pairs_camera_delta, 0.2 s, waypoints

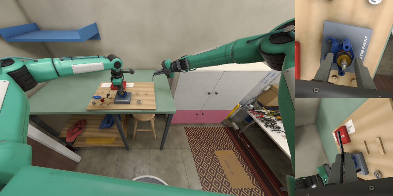R 59 -176 694, -82 15 56, 47 74 49, 4. L -182 -49 690, 0 72 70, 1 70 -72, 39. Camera 535, 0 -72 -70

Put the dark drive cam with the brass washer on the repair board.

R: position x=+0 y=+0 z=+0 grip=-4 | L: position x=+0 y=-1 z=+0 rotation rx=-0.1 ry=+0.0 rz=+0.0 grip=-19
